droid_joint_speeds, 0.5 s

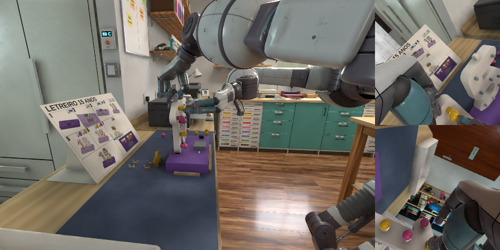R joints 126 36 -98 124 7 -49 8, 754 91 238, 98 0 -21, 0 100 0, 16, tips 21 32 153, 23 82 155, 9 54 93. L joints 129 40 -84 98 76 -69 36, 820 73 250, 1 0 -100, -91 42 -1, 0, tips 30 -55 100, 24 -70 156, 8 -55 93. Torso joints 385. Base. Camera 683 716 354, 12 -96 -27, -99 -13 0

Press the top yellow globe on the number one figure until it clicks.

[-0.03, 0.02, 0.00, 0.14, -0.04, -0.13, 0.02, 0.91, 0.002, 0.005, -0.002, 0.000, 0.000, 0.000, 0.000, 0.000, 0.000, -0.02, 0.01, -0.01, 0.01, -0.01, 0.01, 0.01, 1.00, 0.000, 0.000, 0.000, 0.002, 0.012, -0.005, 0.000, 0.000, 0.000, 0.011, 0.000, 0.000, 0.000]
